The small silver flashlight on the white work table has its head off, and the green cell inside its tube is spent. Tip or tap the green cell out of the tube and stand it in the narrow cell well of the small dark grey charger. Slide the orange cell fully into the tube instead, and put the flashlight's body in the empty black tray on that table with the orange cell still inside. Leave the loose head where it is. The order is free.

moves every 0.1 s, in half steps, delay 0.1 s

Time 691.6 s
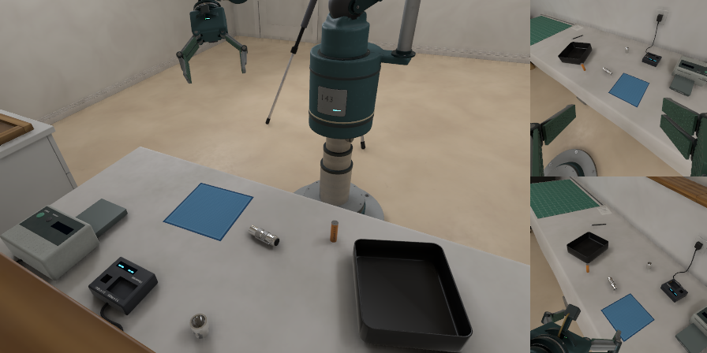C537 R456592510509570430400506493164e538420590

hold
R502502492502498501500
R507504484504496501460
R512510468508492501460
R520516452515486501460
R525522435518482502460
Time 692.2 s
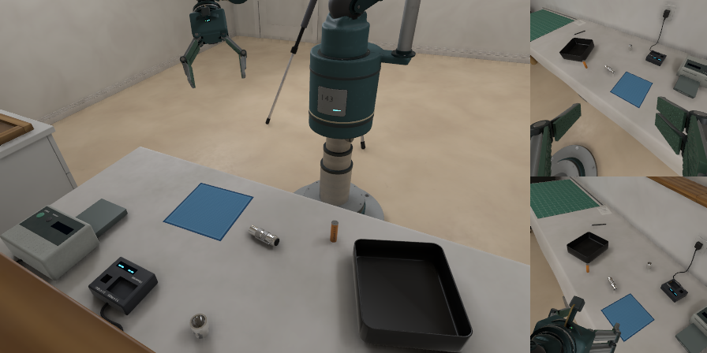C537 R458594505512574434401506488138e538420588

R529524423522480505460
R530528419522478505460
R533530418522478505460
R530532419521478507466
R531534418521478507500
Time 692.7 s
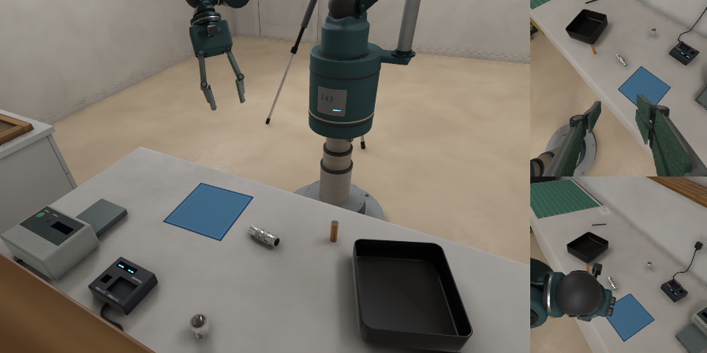C537 R467602483520587455405506469069e536422576

R530534419518480508500
R530536419518480508500
R530536421518480510500
R528540419518480510500
R532540422517480512500
